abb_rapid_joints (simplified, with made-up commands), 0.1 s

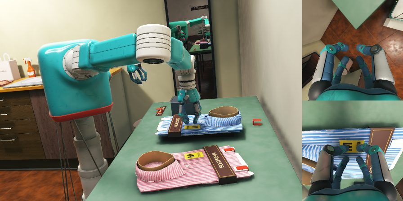R joints 74 82 -88 119 88 -69 -50, 382 -351 926, 0 0 -100, -23 97 0, 28, tips 0 -21 123, 20 0 123, 0 21 123, -20 0 123. L joints 43 63 -37 138 -118 98 -51, 384 260 990, 36 -2 -93, -51 -84 -18, 28, tips 0 21 123, 21 0 123, 0 -21 123, -21 0 123. Torso joints 478. Base. Camera -57 -1265 1302, 29 92 -27, 93 -33 -13
T_ROB_R: MoveAbsJ [74.2,81.7,-87.6,119.5,87.7,-68.7,-49.9], v10, fine, tool0;
T_ROB_R: g_MoveTo 27.7;
T_ROB_R: Set_thumb [0.0,-20.5,123.1];
T_ROB_R: Set_index [20.2,0.0,123.1];
T_ROB_R: Set_middle [0.0,20.6,123.2];
T_ROB_R: Set_ring [-20.4,0.0,123.2];
T_ROB_L: MoveAbsJ [43.4,63.2,-37.2,138.4,-117.9,98.2,-50.7], v10, fine, tool0;
T_ROB_L: g_MoveTo 28.4;
T_ROB_L: Set_thumb [0.0,20.5,123.4];
T_ROB_L: Set_index [20.8,0.0,122.9];
T_ROB_L: Set_middle [0.0,-21.3,123.3];
T_ROB_L: Set_ring [-20.6,0.0,123.1];
Set_torso [478.1];
Set_base [0.0,0.0,0.0];

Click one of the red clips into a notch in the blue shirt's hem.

T_ROB_R: MoveAbsJ [75.8,85.5,-86.2,121.4,85.7,-69.2,-50.2], v200, fine, tool0;
T_ROB_R: Set_thumb [0.0,-20.6,123.1];
T_ROB_R: Set_index [20.7,0.0,123.6];
T_ROB_R: Set_middle [0.0,21.0,123.4];
T_ROB_R: Set_ring [-21.0,0.0,123.6];
T_ROB_L: MoveAbsJ [43.4,63.1,-37.2,138.4,-117.9,98.2,-50.6], v10, fine, tool0;
T_ROB_L: g_MoveTo 28.2;
T_ROB_L: Set_thumb [0.0,20.2,123.4];
T_ROB_L: Set_index [20.9,0.0,122.9];
T_ROB_L: Set_middle [0.0,-21.6,123.1];
T_ROB_L: Set_ring [-20.7,0.0,123.5];
